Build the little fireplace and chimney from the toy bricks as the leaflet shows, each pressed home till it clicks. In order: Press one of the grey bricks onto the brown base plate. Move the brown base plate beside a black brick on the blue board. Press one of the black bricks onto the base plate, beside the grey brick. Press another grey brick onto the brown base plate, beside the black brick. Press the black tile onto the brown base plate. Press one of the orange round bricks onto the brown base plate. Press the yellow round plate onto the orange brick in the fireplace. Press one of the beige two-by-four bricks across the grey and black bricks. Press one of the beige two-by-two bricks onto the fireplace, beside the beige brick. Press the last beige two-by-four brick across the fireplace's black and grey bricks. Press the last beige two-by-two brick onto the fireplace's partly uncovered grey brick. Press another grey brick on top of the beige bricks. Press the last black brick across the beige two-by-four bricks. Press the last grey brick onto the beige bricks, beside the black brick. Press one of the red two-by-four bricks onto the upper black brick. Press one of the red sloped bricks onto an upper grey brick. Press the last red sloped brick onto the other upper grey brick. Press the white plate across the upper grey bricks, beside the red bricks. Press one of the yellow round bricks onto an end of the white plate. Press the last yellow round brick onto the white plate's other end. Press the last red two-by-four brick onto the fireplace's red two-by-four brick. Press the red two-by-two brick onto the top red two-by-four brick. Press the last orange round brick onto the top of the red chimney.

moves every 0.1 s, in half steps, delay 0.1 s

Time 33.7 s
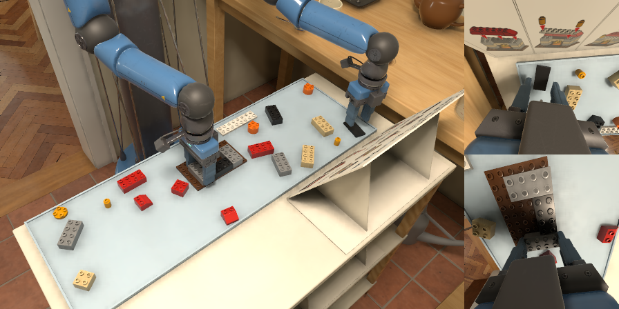C548 R485694413500600500563500422062e424629464 L592690459500600500408500461041e532619511

R500528500
R500528500
R500524500
hold
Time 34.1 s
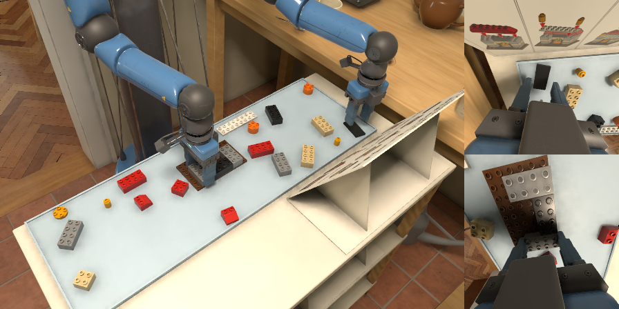C548 R485695413500600500563500422062e425629464 L592690460500600500408500461041e532619511

hold
L502512496
L502526496500498500500
L502530496
R500522500 L502528496
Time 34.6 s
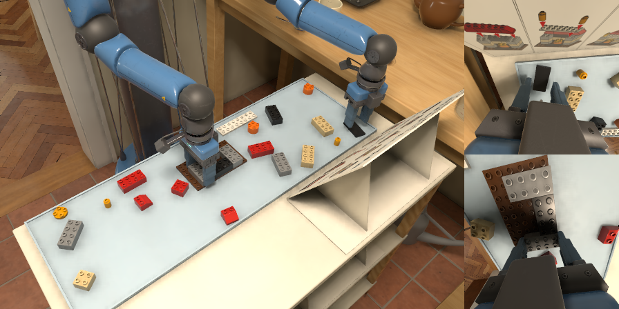C548 R485695413500600500563500422062e425629464 L592693460500600500408500460041e533619510

R498512501 L502520496
R499502503500500500510 L502510496500500500460
R499498503 L502502499
hold
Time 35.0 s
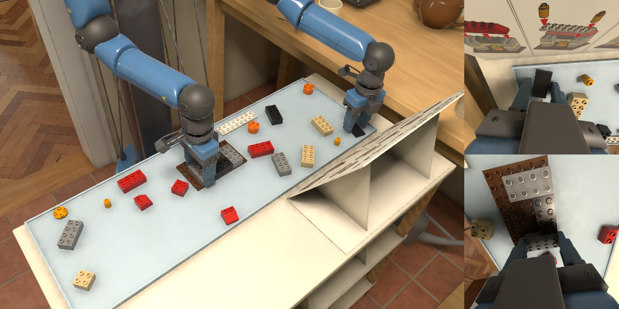C548 R485695413500600500563500422062e424629464 L592697459500600500408500460041e533619510

hold
hold
hold
L499498498
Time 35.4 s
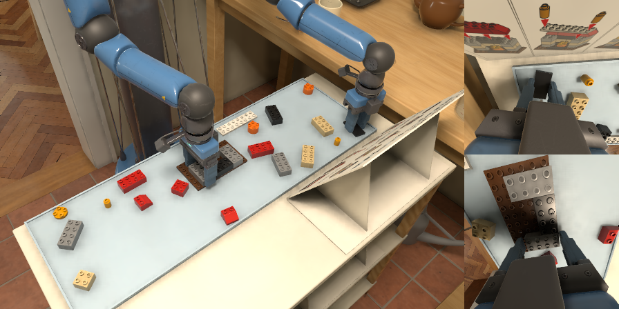C548 R485695413500600500563500422072e424629464 L592697460500600500408500460031e533619510

R500490500 L499490498
R500476500 L497476499500498500500
R497464499 L483456496500492500500
R492458498500502500500 L464442491500484500500
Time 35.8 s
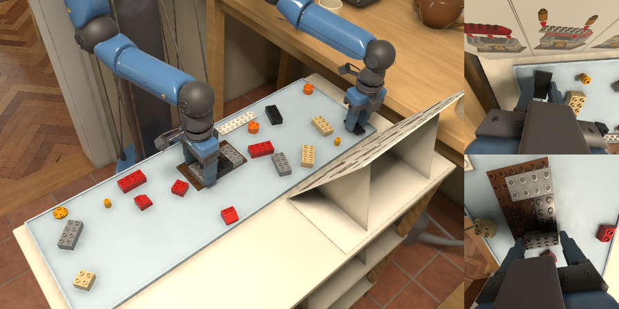C548 R485692413500600500563500422072e424629465 L592695459500600500409500459031e533619511

R477472493500508500500 L438450484500470500500
R456490485500514500469 L416468474501458502500
R432498474502522499500 L397484467501448502500
R412498465500530500500 L385496465501444502500
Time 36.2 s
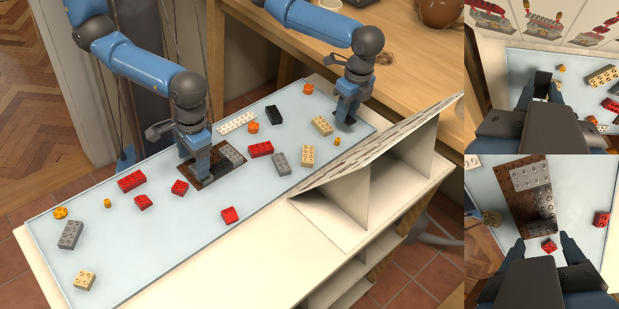C548 R480686411500600500558500418072e421629466 L579684456500600500420500441031e524623514

R396500461501534502500 L382500465500442500500
R388500459501536502500 L382500465498440501500
R387500457498538501500 L382502465498440501500
R387502457498538501500 L383502466498440501500
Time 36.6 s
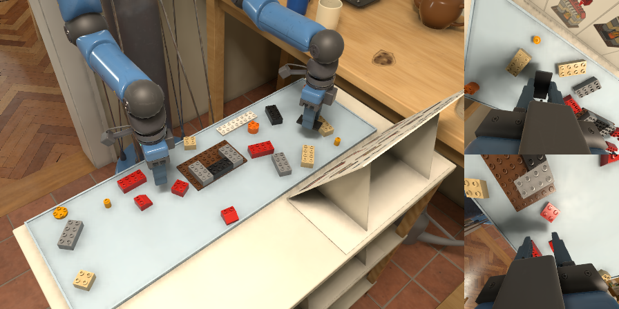C548 R458686403501600501536501407041e416630471 L553683448501600500453501412031e513626517

R386500455499538503500 L383502466499440503500
R386500455499538503500 L382500465499442503500
R386502455499538503500 L381500463500442500500
R388502456499536503500 L381502463500440500500
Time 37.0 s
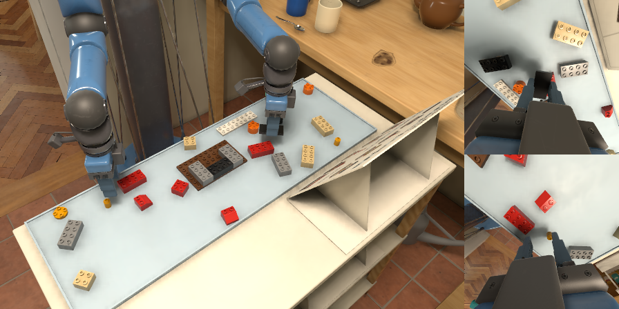C548 R432686394501600500507500400041e416630472 L527683441500600500497500400031e506627518

R401508462499532503500 L382502465499440503500
R419514468499528503500 L385502465499442503500
R444518478499520503500 L398508469498448501500
R466518486499512503500 L416514474498458501500
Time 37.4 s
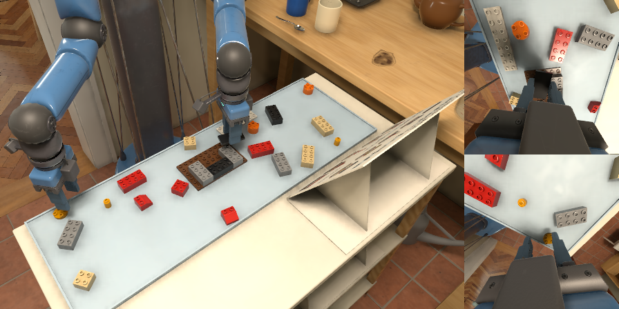C548 R412688387501600500484500401041e416629466 L504684435500600501537500407031e500626514

R484510493 L442518482498472501500
R496502498 L468518489498482501500
R501500502500500500500 L485512495
hold
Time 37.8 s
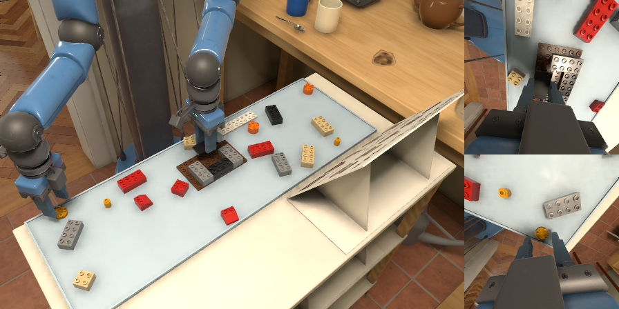C548 R405690384500600500477500403041e415629464 L487687430501600500562500422031e497625509

hold
hold
hold
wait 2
L502508503
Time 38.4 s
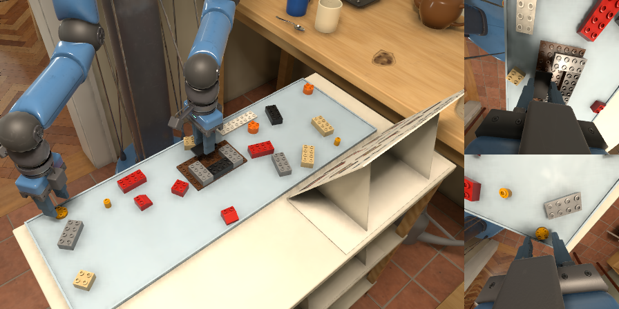C548 R406691384500600500477500403041e415629464 L487688430500600500563500422031e497625509

L500516504
L500516504
L500514500
L500516500
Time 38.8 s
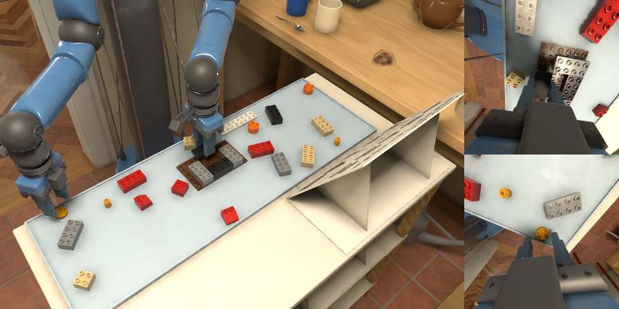C548 R406691384500600500477500403041e415629464 L487691430500600500562500422031e497625510

L500516500
L500512500
L500508500
L500506500
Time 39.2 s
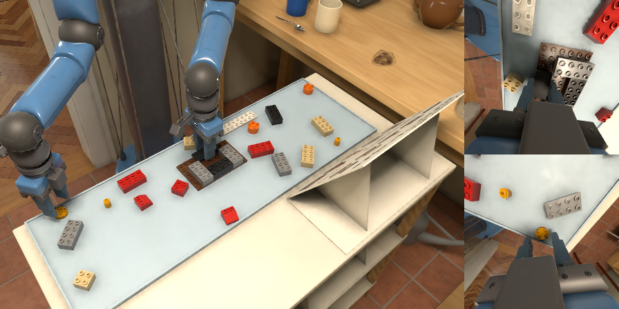C548 R406691384500600500477500403041e415629464 L487694430500600500563500422031e497625509

L500504500
L500508500
L500512500
L500520500
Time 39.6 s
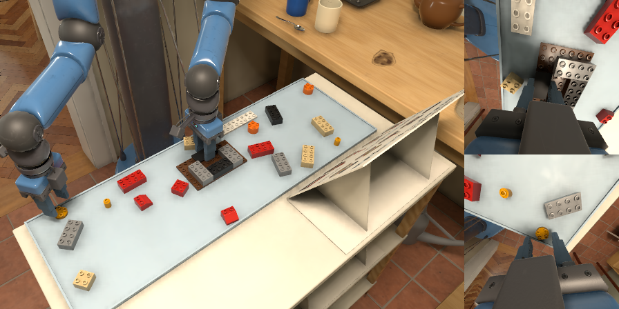C548 R406690385500600500477500403041e415629464 L487695430500600500563500422031e497625509

R501500497 L501528502501500502500
L501528502
hold
hold
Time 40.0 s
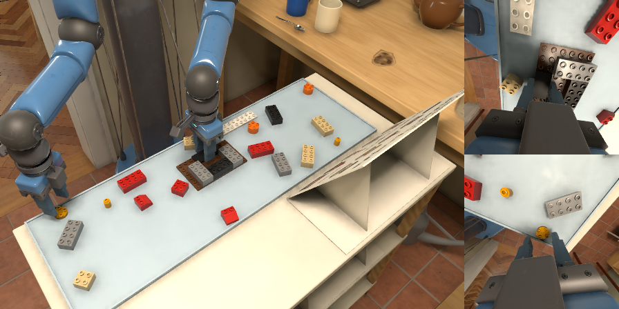C548 R406690385500600500477500403041e415629464 L487696430500600499563499422031e497624508

R501514494500502500500
R500524496500504500500
R500528496
R501528497 L501522502
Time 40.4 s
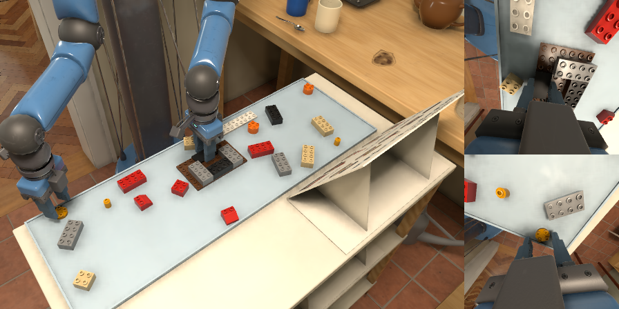C548 R405693385500600500475500403041e415629464 L487696430500600499563499422031e497624509

R502518496 L499512503
R502508496500500500460 L499502503503500501510
L498500501
R500500500
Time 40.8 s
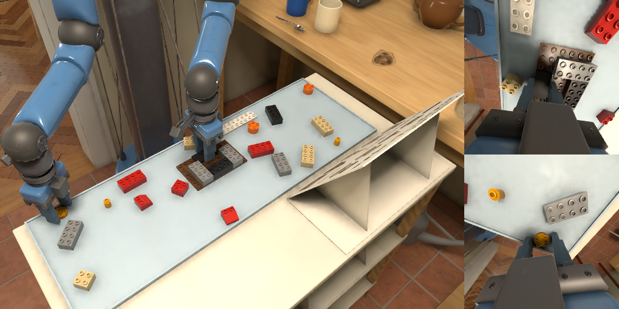C548 R406697384500600500475500403041e415629463 L487696430501600499563499422031e497625509

L498500504
R498500501 L499500503
hold
R500498500 L500498500
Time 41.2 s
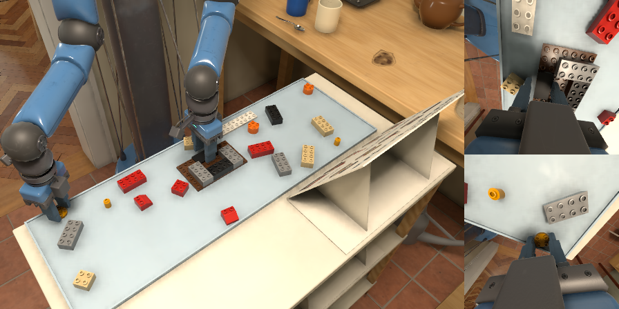C548 R405697384500600500475500403030e415629463 L487696431500600500563500422041e496625509

R502492499 L500488500
R504488500 L500476500
R511474498 L502468499500502500500
R515458498 L504464502500504500500
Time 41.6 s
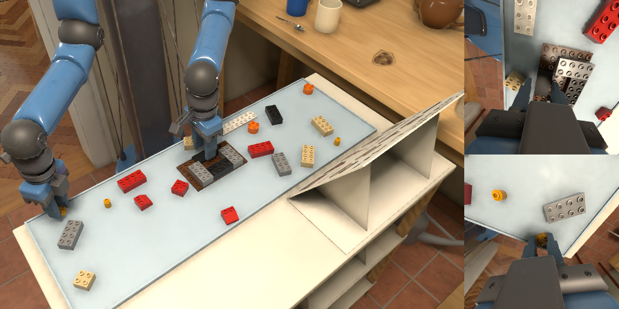C548 R406694384500600500475500403023e415629463 L487692430500600500562500422041e497625509

R520456497 L513476513500516500500
R521464496 L526492524500530500500
R517480497500498500500 L543498535500548500500
R511494498 L553500545500564500500
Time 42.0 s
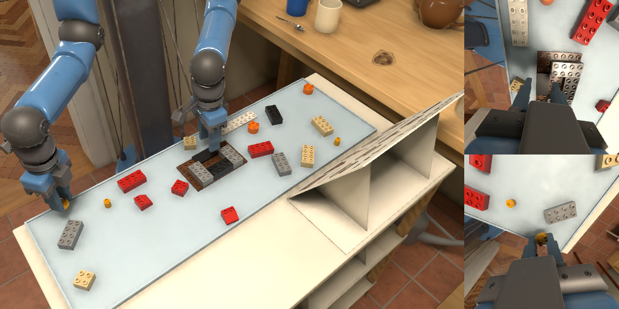C548 R410686383500600500475500403023e415629463 L491688434500600500548500412041e498626513

L562500551500574500500
L567500555502580499500
L568500557502582499500
L567502555500580500500
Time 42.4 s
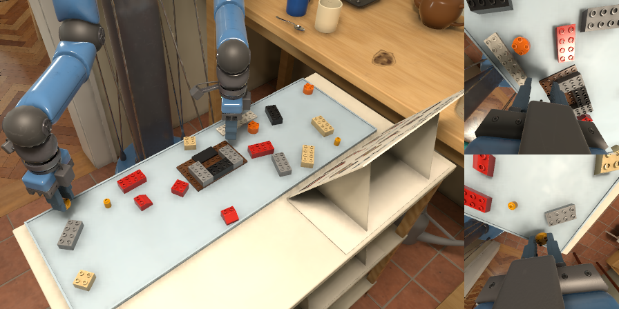C548 R411686383500600500476500403023e416629463 L504688444500600500499500400041e501628524

L558502549500570500500
L548504541502558499500
L534510528501542497500
L519514516501524497500
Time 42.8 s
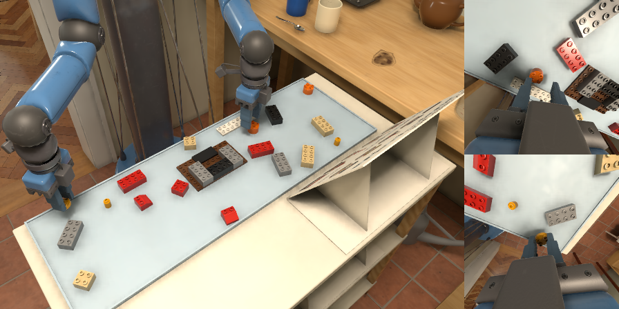C548 R411686383500600500476500403023e416629463 L517688454499600500448500415041e501629533

L509508506500510500500
L501502502500504500500
L500500500
hold
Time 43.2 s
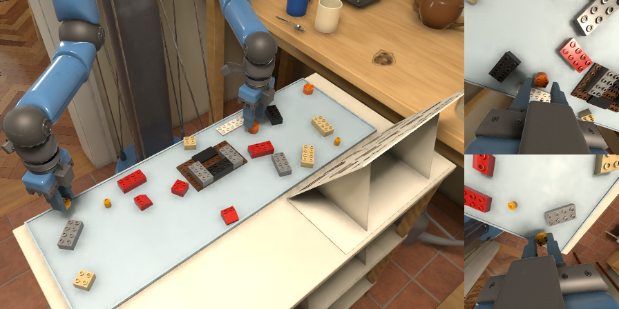C548 R411686383500600500476500403023e416629463 L520690457500600500438500421041e501630535

L500500500
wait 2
R508504505
R516510511
R524516516
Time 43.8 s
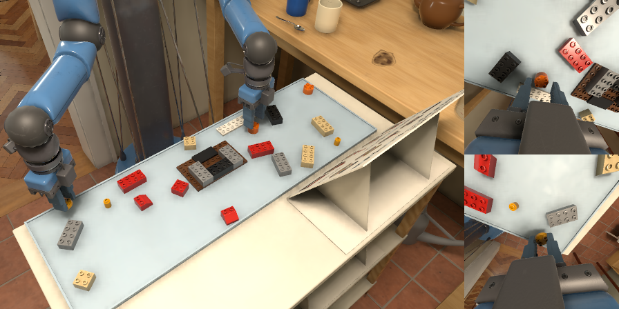C548 R412687384500600500476500403023e416629463 L520690457500600500438500421041e501630534

R528522518
R526526519
R520524514 L500502500
R511522507 L500512500500498500500
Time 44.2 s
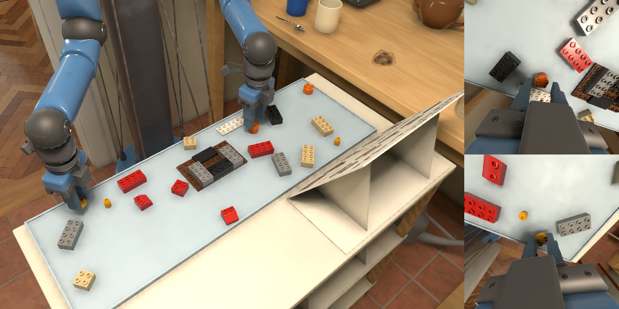C548 R418692387500600500476500403023e416630467 L520690457500600500438500421041e501630534

R504520502 L500520500
R500514500 L500524500
R500510500 L500524500
R500506500 L500516500
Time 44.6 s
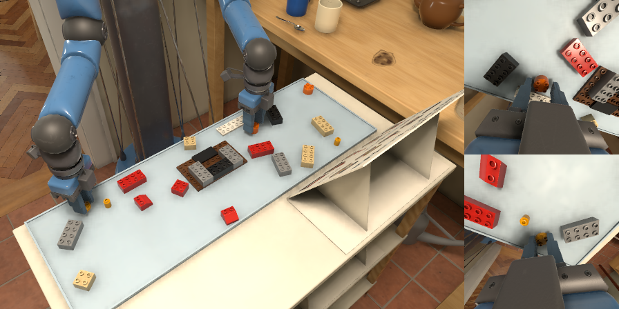C548 R419695388500600500476500403023e416630468 L520695457500600500439500421041e501630534

R500506500500500500518 L500506500500500500460
L500502500
hold
hold
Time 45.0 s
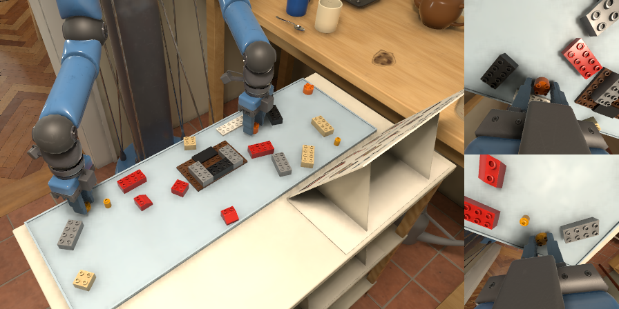C548 R419695388500600500475500403023e416629467 L520697457500600500439500421041e501629534

hold
hold
L500498500
R498494501500496500500 L498492501
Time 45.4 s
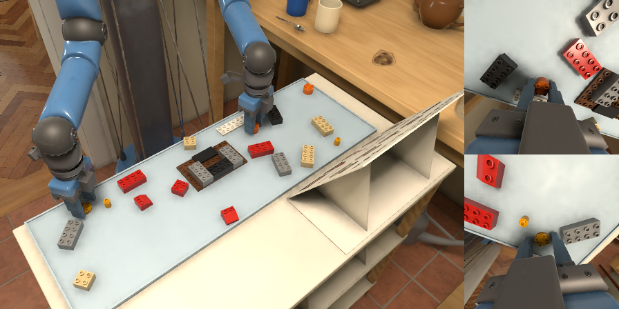C548 R419696388500600500475500403041e416630467 L520697457500600500439500421030e501630534

R498486501500488500500 L496482498
R496478500500480500500 L489470486500502500500
R494474499500476500500 L477460470500506500500
R497480499500478500500 L459458448500510500500
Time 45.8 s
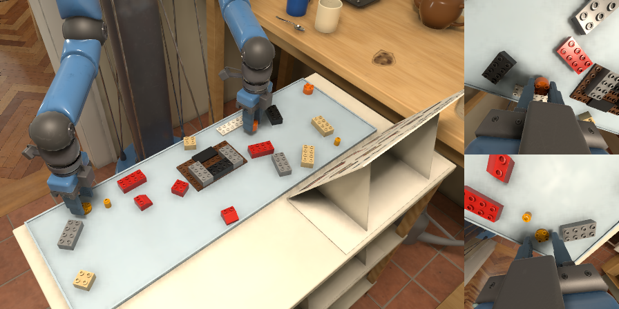C548 R418693388500600500487500401041e416630468 L518692455500600500438500421030e501629533

R497488499500486500500 L443466430501514502500
L430480414501518502500
R499498498500498500500 L425490408500520500500
L431498415498518501500
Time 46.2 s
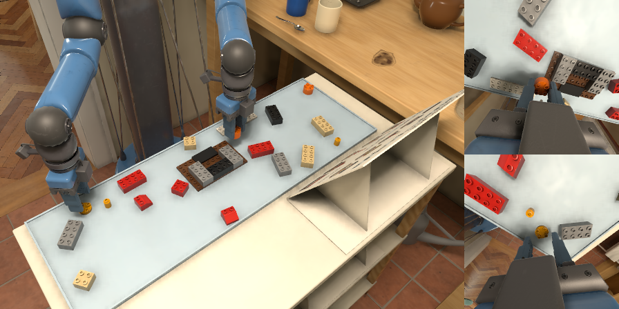C548 R418690388500600500495500400041e416630468 L506686441500600501430500428030e501628520

R500500500 L443504430498514501500
L459508452498510501500
L476510472498506501500
L491506489
